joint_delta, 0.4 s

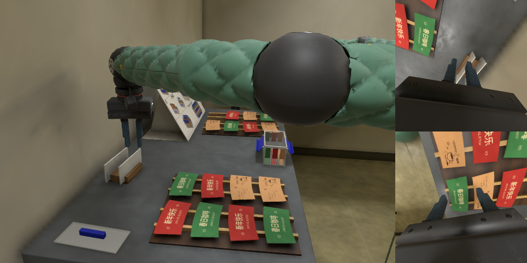R joints 95 84 -97 118 -91 88 -65, 606 -527 846, -1 0 -100, 99 16 0, 69. L joints 100 28 -102 74 100 -85 -33, 950 141 901, 0 0 -100, 97 22 0, 22. Torso joints 526. Base. Camera 610 868 1221, 20 -91 -35, -98 -22 0

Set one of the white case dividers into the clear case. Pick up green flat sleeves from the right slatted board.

R473532494487482471541500 L467425506409488512340500 B500500500
